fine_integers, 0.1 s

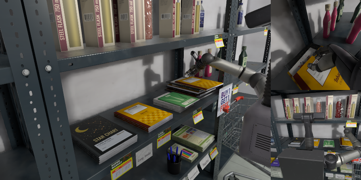R 613 -401 132, 74 27 -62, 18 -96 -20, 27, tips 13 20 105, 18 59 105, 3 59 105, -11 59 102. Base. Camera -49 730 459, 69 -65 -32, -70 -71 -5
61307,-40146,13175,-26103,-1117,-12088,2670,1256,1964,10455,1766,5923,10527,328,5865,10526,-1070,5945,10208,0,0,0

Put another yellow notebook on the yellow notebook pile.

52693,-40636,13482,-23795,3526,-13225,2671,1264,2008,10485,1768,5905,10524,324,5924,10501,-1073,5993,10198,-7,15,3
